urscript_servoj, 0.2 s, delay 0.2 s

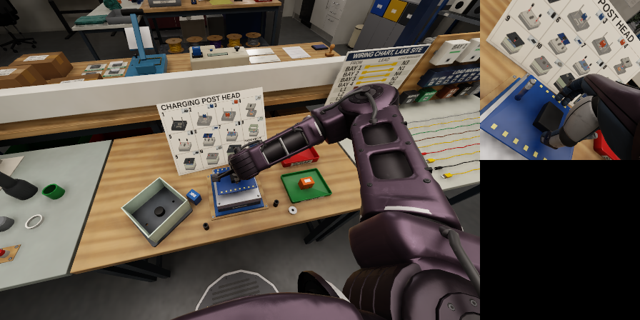R joints 93 34 -123 121 35 -69 108, 465 -76 133, 0 0 -100, 100 0 0, 51, tips 13 7 105, 20 70 105, 5 71 105, -9 34 55, -18 33 50. Torso joints 727. Base. Head -13 52. Camera 125 -19 642, 61 -14 -78, -22 -98 0
servoj([1.6292, 0.5903, -2.1439, 2.1145, 0.6104, -1.1980, 1.8804])
rq_move(94)
set_thumb([0.013, 0.007, 0.105])
set_index([0.020, 0.070, 0.105])
set_middle([0.005, 0.071, 0.105])
set_ring([-0.009, 0.034, 0.055])
set_little([-0.018, 0.033, 0.050])
set_torso([0.727])
set_base([0.000, 0.000, 0.0000])
set_head([-0.2209, 0.8990])

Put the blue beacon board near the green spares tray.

servoj([1.5906, 0.5798, -2.1589, 2.0845, 0.5664, -1.1830, 1.8971])
rq_move(134)
set_thumb([0.013, 0.013, 0.104])
set_index([0.020, 0.063, 0.105])
set_middle([0.005, 0.064, 0.105])
set_little([-0.018, 0.032, 0.050])
